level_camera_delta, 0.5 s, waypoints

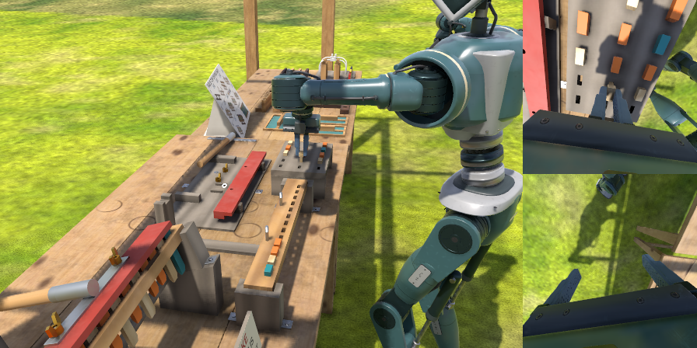R 623 437 1658, 1 100 0, -99 1 -13, 110. L 111 578 1387, 0 100 1, 97 0 -23, 13. Base. Camera 703, -1 43 90, 100 3 0

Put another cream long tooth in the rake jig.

R500500500 L497396480499499500495 B500500500
